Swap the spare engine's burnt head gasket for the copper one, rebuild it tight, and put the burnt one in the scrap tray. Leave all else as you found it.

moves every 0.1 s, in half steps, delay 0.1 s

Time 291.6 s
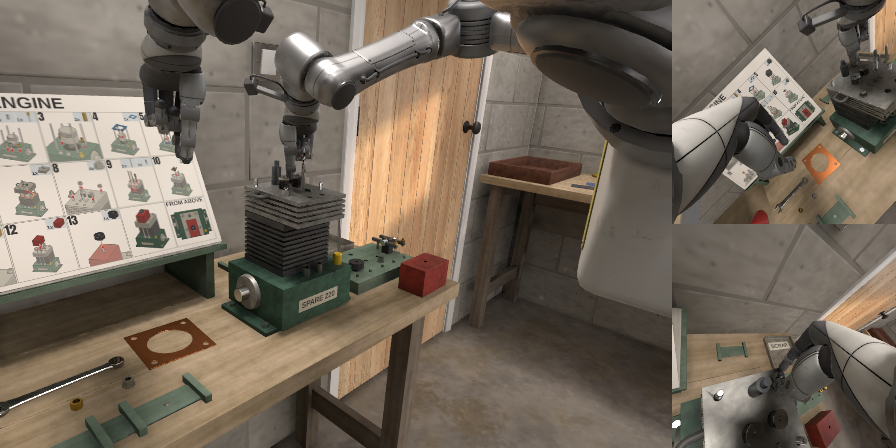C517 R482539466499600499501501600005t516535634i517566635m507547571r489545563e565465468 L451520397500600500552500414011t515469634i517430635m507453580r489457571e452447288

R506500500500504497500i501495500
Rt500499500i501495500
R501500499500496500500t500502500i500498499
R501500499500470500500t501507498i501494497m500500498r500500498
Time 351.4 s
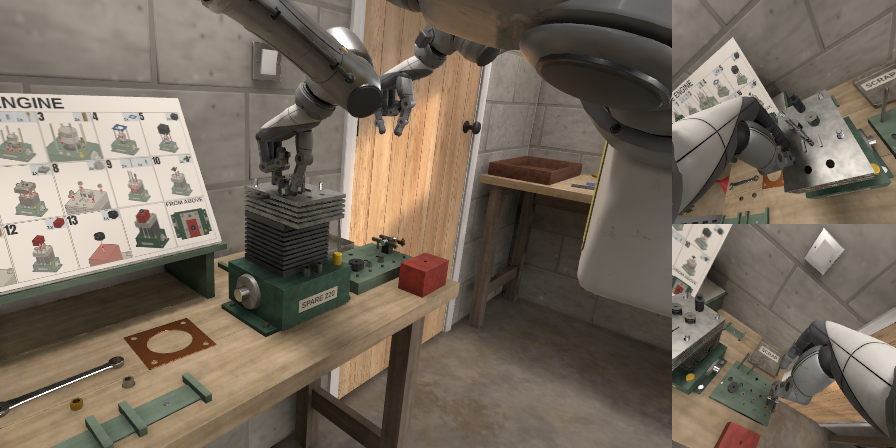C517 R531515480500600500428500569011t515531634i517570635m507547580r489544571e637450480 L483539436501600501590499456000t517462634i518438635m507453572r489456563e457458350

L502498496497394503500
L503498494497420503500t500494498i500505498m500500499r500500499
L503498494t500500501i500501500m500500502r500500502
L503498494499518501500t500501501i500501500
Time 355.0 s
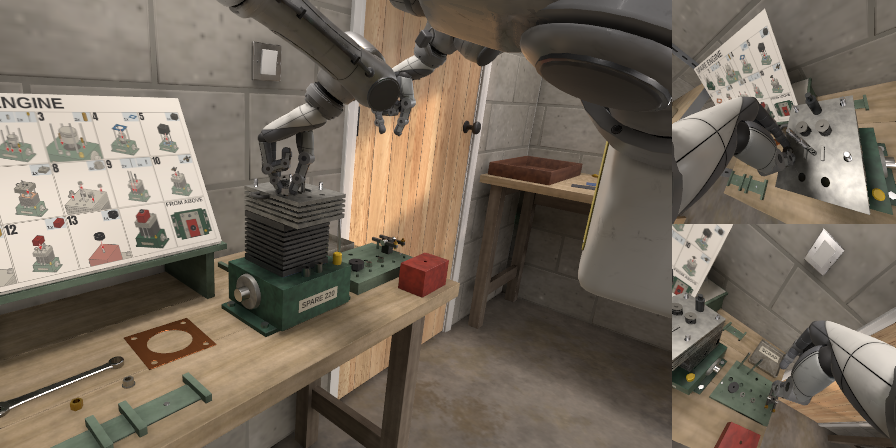C517 R531515480500600500428500569011t515531634i517570635m507547580r489544571e637450480 L482539435501600501600499492001t517462634i518438635m507453572r489456563e462459358

Lt500499500i500501500m500500501r500501501
L503498497499512501500t500501500i500499500m500500502r500501502
L500498497500562500500
L500498497500592500500t500501500i500500499e456492437
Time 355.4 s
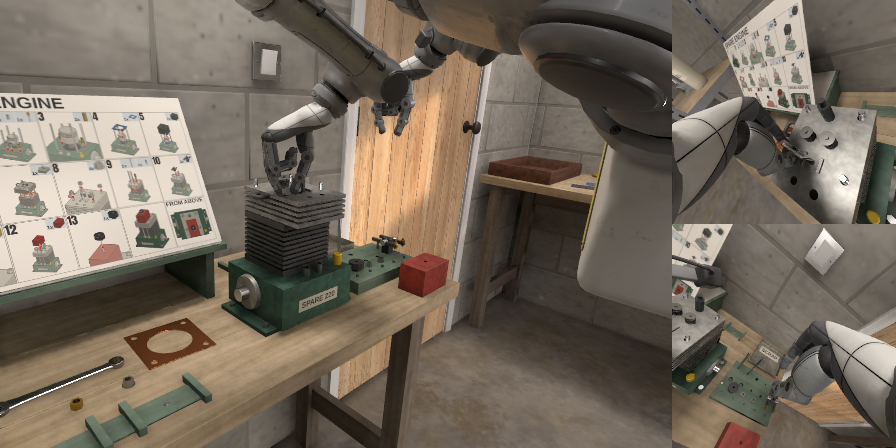C517 R531515480500600500428500569011t515531634i517570635m507547580r489544571e637450480 L483539436500600500600500508003t516463634i518435635m507453573r489457564e467459365

L500498494500604500500t500502500i500500499
L502498496500606500500t500503500i500498500e449500414
L502500496501606499500
L500498497501606499500
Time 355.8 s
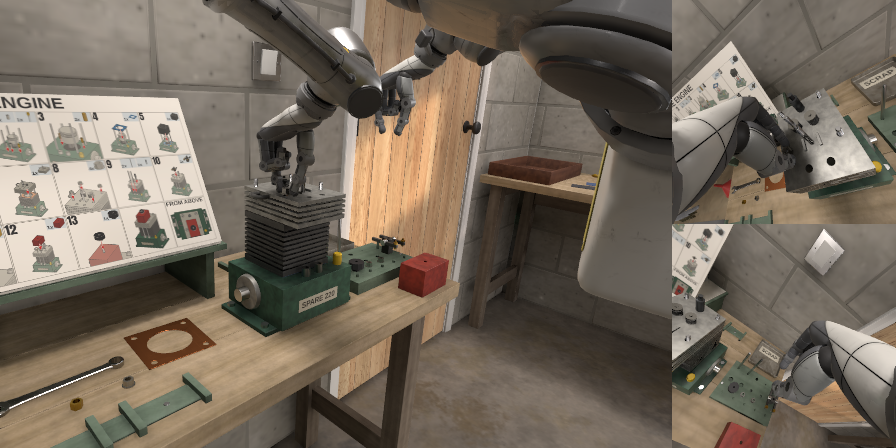C517 R531515480500600500428500569011t515531634i517570635m507547580r489544571e637450480 L483539436499600499578500438006t516465634i518434635m507453573r489457565e458458351

L499498496501606499500i499499500m500500502r500500503e467504421
L499498496502606496500m500499504r500500505
L502500496502606496500e500462465
L500498497503584497500t501497500i500501500m499500505r500500504e517442495
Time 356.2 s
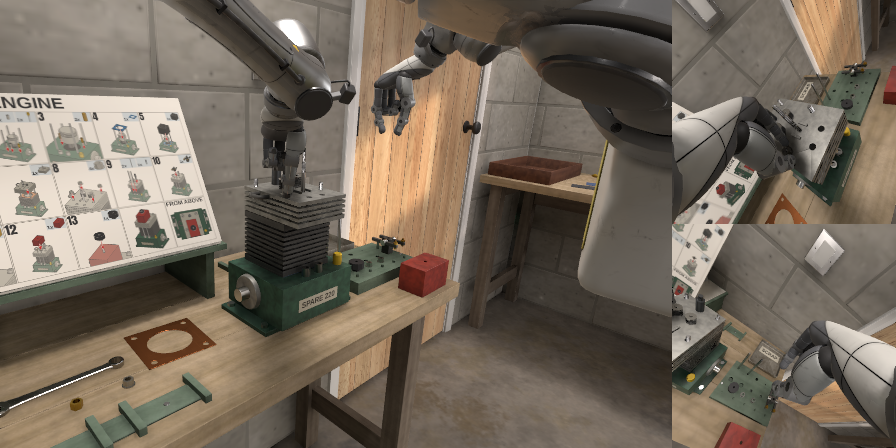C517 R531515480500600500428500569011t515531634i517570635m507547580r489544571e637449480 L483539435499600499513499401007t516466634i517433635m507452576r489457569e451458335

L497496500t501496501i500502501r500500502
Lt501496500
L500498497501502499500t500501500i500504500
Li501506500
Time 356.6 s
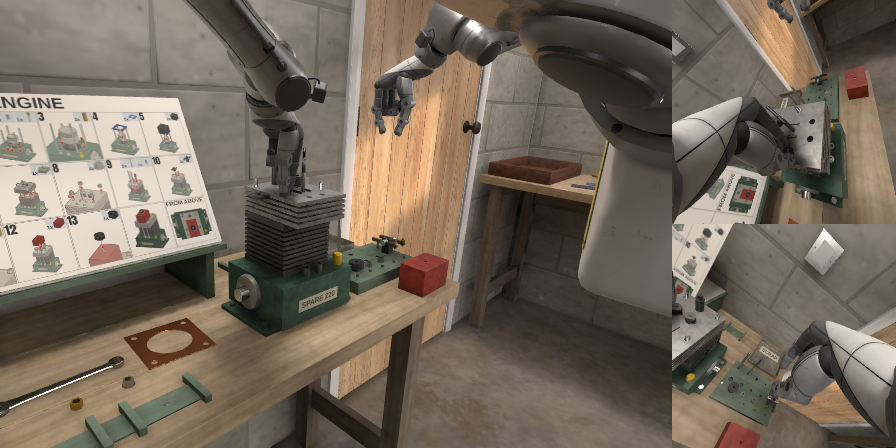C517 R531515480500600500428500569011t515531634i517570635m507547580r489544571e637450480 L483539435500600500485500401004t516464635i517435636m506453580r489457571e453450334

L500498497500498500500i501506500
L502500496499476499500t500496499i500503499
L502502496499438499500t501491498i501506497m500500498r500500498
L500500497500408500500t501489497i501509496m501500496r500500497e492546521
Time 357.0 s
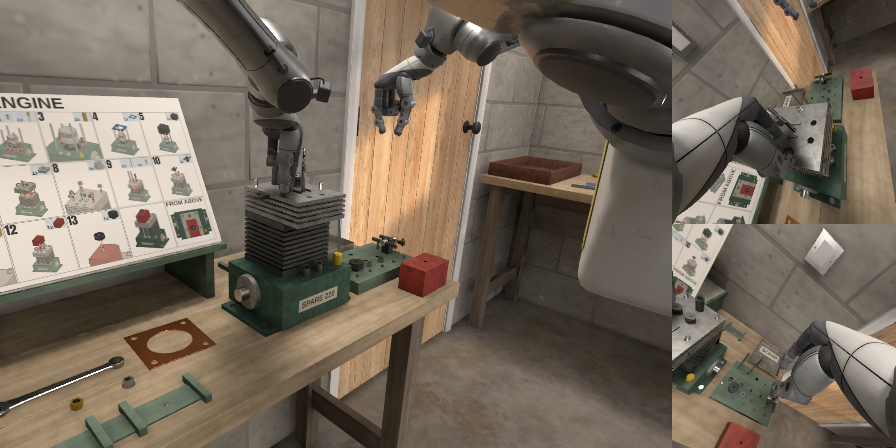C517 R531515480500600500428500569011t515531634i517570635m507547580r489544571e637449480 L483539435500600499497499400003t516464634i517437636m506453580r489457571e453451334

L500498497501396501500t501490497i502511496r500500497
L500498497501394501500t501490497i502512496m500500497r500500497e524510569
L499498499500394503500t500491497i501511496m500500497r500500497
L500498497499394501500t500491497i501511496m500500497r500500497e547494593
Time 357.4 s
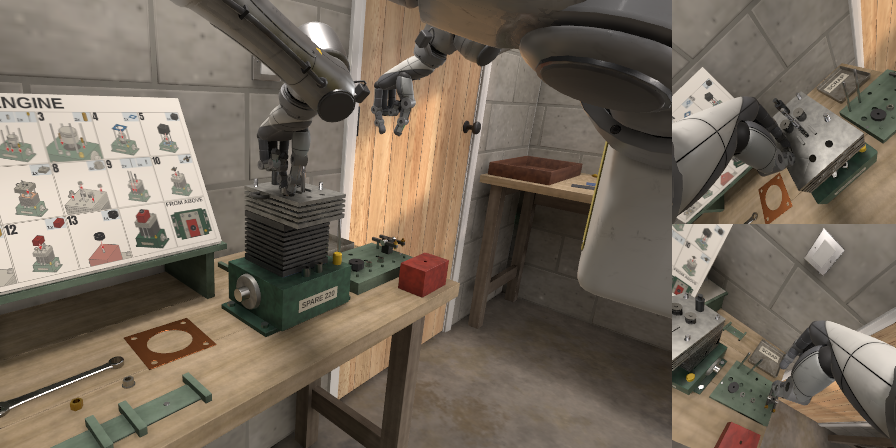C517 R531515480500600500428500569011t515531634i517570635m507547580r489544571e637450480 L483539436501600501565500424001t516462634i518438635m507452576r489457567e453458341

L500498497499394501500t500490497m500500497r500499497
L500498494497394503500t500490497m500500497r500499497e556500591
L502498493497394503500t500491497m500500497r500499497
L503498494497416503500t500495498i501506498m500500499r500500499
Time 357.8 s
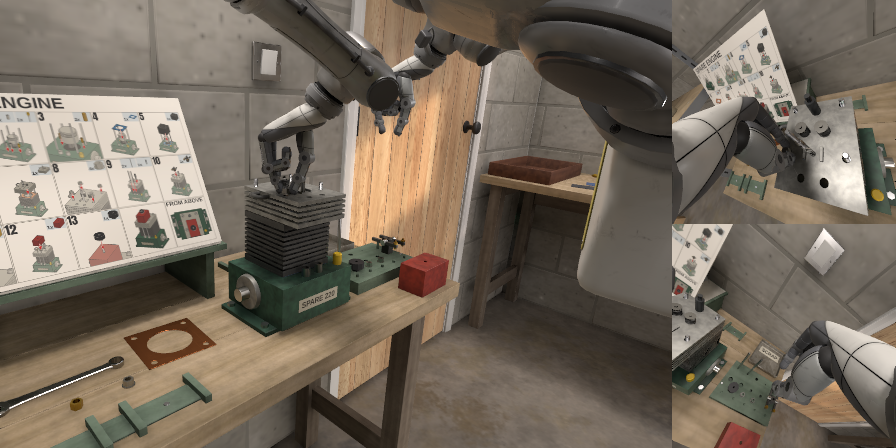C517 R531515480500600500428500569011t515531634i517570635m507547580r489544571e637450480 L482539436501600501600499492001t517462634i517438635m507452572r489456563e463457359

Lt500499500i500501500m500500502r500501502
L502498493497512500500t500501500i499500500
L502498493499562501500t500501500e477492467
L502498493500592500500t500501500i500500499
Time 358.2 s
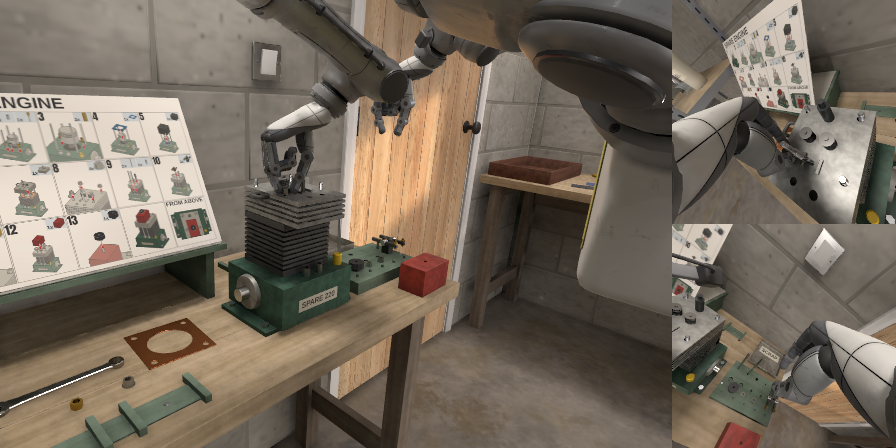C517 R531515480500600500428500569011t515531634i517570635m507547580r489544571e637449480 L482539436500600500600500508003t516463634i517436636m507452573r489456564e467458365

L500498494500604500500t500501500i500499499e453498427
L500500497500606500500t500502500i500498499
L501498499501608499500e453508412
L502498496501608499500t500501500
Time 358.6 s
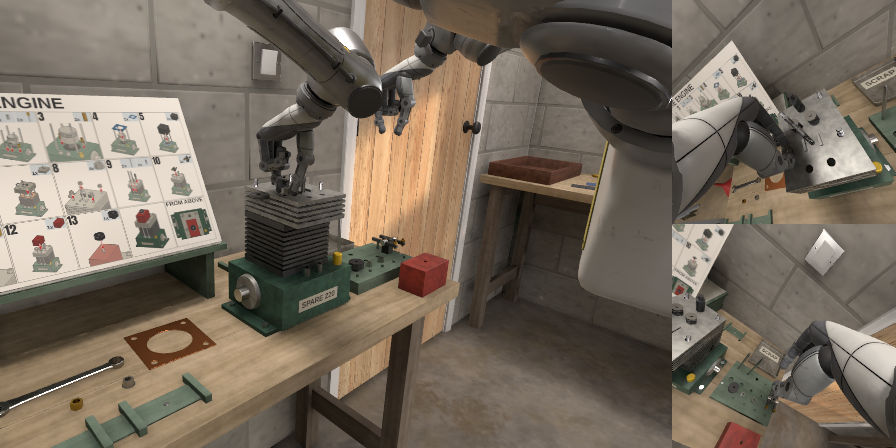C517 R531515480500600500428500569011t515531634i517570635m507547580r489544571e637450480 L483539436499600499579500438006t516465634i517434635m507452573r489456564e458457351

L500498494501608499500i500499501m500500502r500500502e465502417
L499498496500606497500t500501500i500498501m500501504r500500504
L499498496502604496500r500500505e498470466
L500498497503586497500t500499500i500502500m499500505r500500505
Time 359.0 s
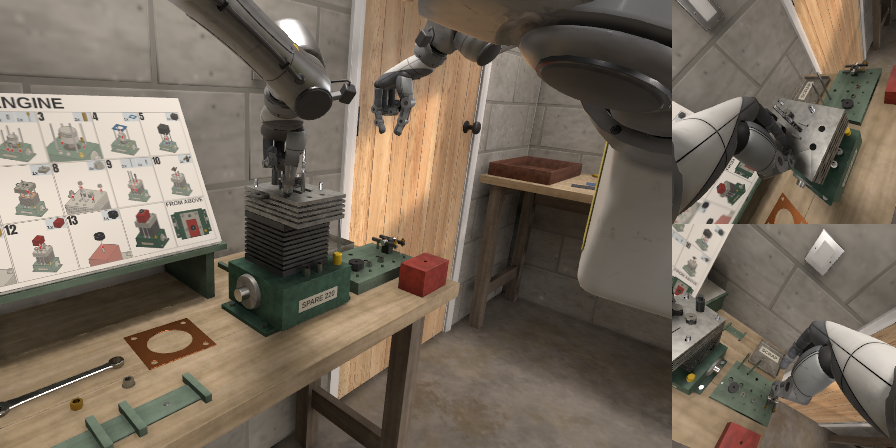C517 R531515480500600500428500569011t515531634i517570635m507547580r489544571e637450480 L483539435499600498514498401007t516466634i517433635m507453576r489457567e452456336

Lt500496500i500504500
L500498500i500505500m500500502
L500498497501502499500t500497500i500505500
L500498497501504499500t500502500i501505500
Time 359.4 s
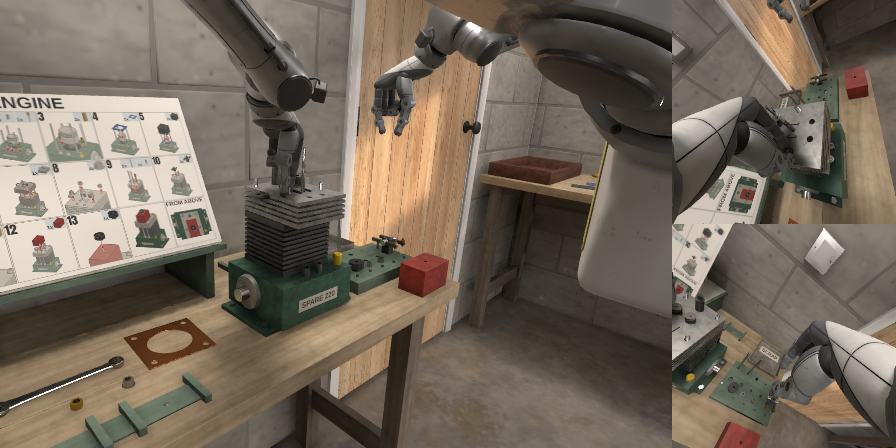C517 R531515480500600500428500569011t515531634i517570635m507547580r489544571e637450480 L483539435500600500485500401003t516464634i517436636m507453580r489457571e453451334

L500498497501500499500t500497499i501504498
L500500497500480500500t500492498i501508497m500500497r500500497
L502500496497440500500t501488497i501510496
L502498496500424500500t501489497m500500496r500500497e491538511
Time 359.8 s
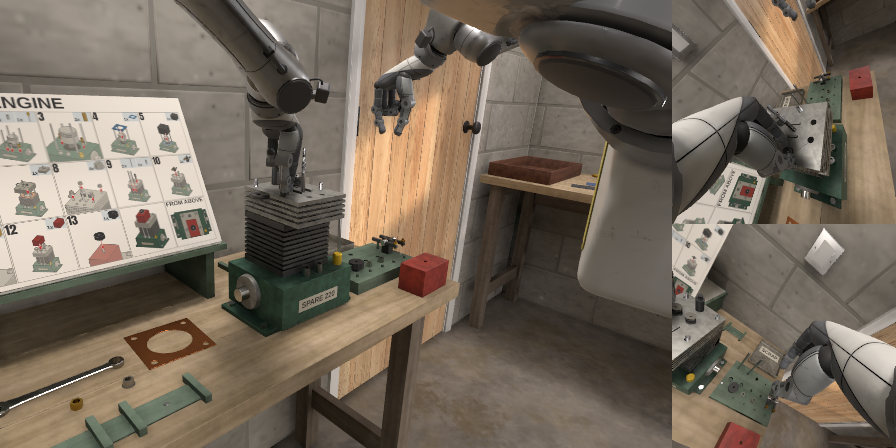C517 R531515480500600500428500569011t515531634i517570635m507547580r489544571e637450480 L483539435500600500495500400002t516463634i517438635m507453578r489457570e452452333

L500498497503452500500t501490497i502511496m500500497r500500497
L501498499501484501500t501491497m500500497r500500497
Lt501490497m500500497r500500497
Lt501490497m500500497r500499497
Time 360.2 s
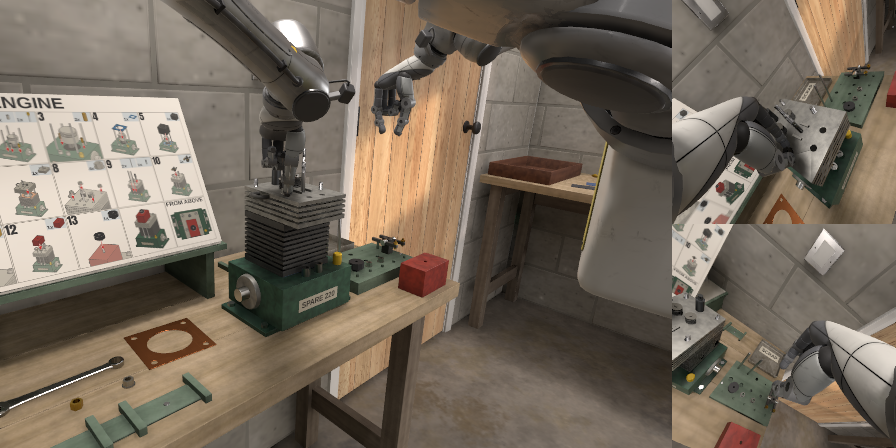C517 R531515480500600500428500569011t515531634i517570635m507547580r489544571e637450480 L483539435500600500525500403001t516463634i517438635m507453574r489456566e451457335

L502498496500484500500
L502498496500444500500t501490497m500500497r500499497
L500498497500412500500e521506560
L501498499500398500500t500491497m500500497r500499498
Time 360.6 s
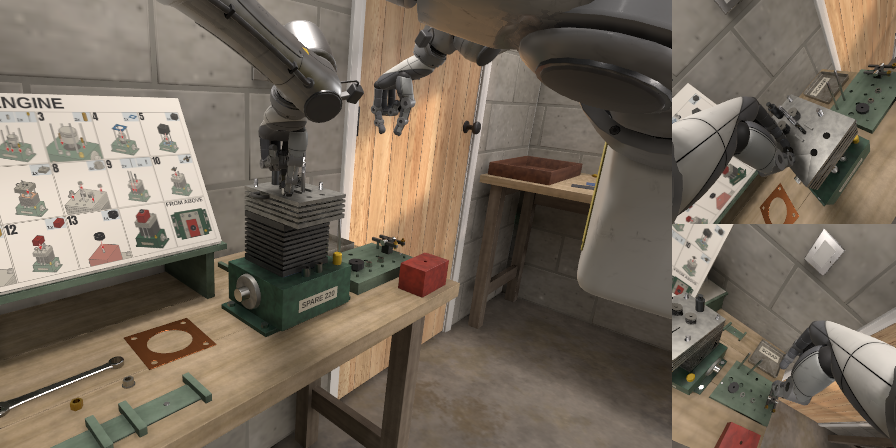C517 R531515480500600500428500569011t515531634i517570635m507547580r489544571e637450480 L483539435501600500549500413001t517462634i518438635m507453571r489455562e452458337

L503498497499394501500t500490497m500499497e544492590
L503498497499394501500
L503498497497394503500t500490497r500499499
L503498497497394503500e557506586
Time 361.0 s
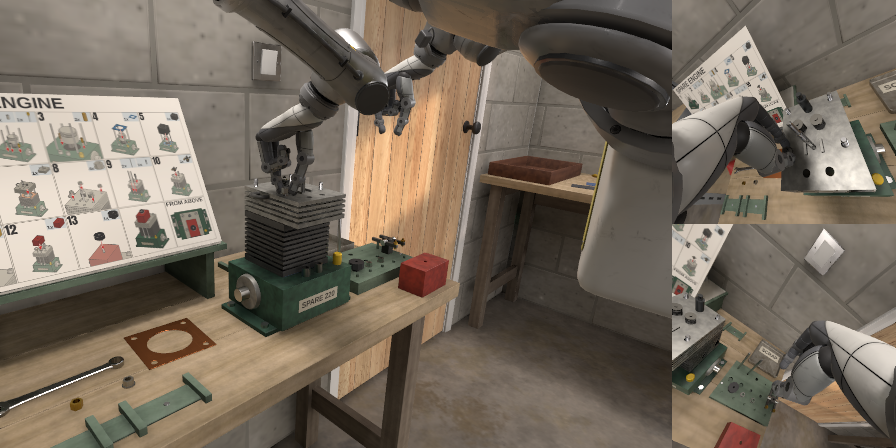C517 R531515480500600500428500569011t515531634i517570635m507547580r489544571e637450480 L482539435501600501596499470001t517462634i518438635m507452568r489454561e459457354

L503498497497412503500t501494498i501506498
Lt500499500i500501500r500501501
L503498497499506501500t500501500i500499500
L502498496500556500500
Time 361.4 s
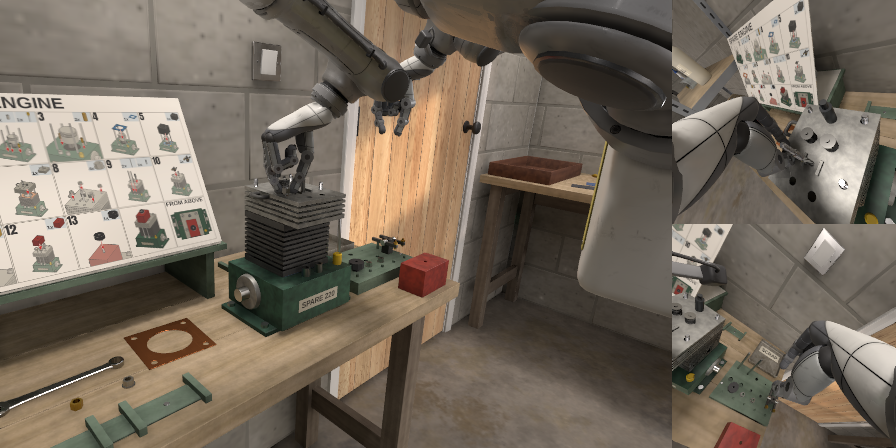C517 R531515480500600500428500569011t515531634i517570635m507547580r489544571e637450480 L483539436500600500598500517002t516462634i517436636m507452568r489454561e468458366

L500500494500590500500t500502500e458496441
L499500496500604500500i500501499
L500498497501606499500t500503500i500499499e450504418
L502498496501606499500
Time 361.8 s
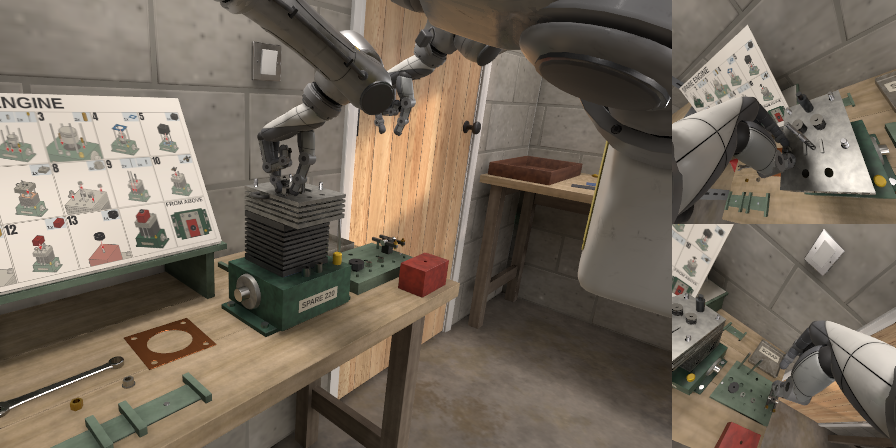C517 R531515480500600500428500569011t515531634i517570635m507547580r489544571e637450480 L483539436500600499590500455005t516464634i517435635m507452568r489455561e461457356

L502498496501606499500t500501500e456506410
L499498496503606497500i499498500m500501505r500501504
L499498496503604497500i499498501r500501506e478494433
L499498496500604497500t500501501m500501508r500501506
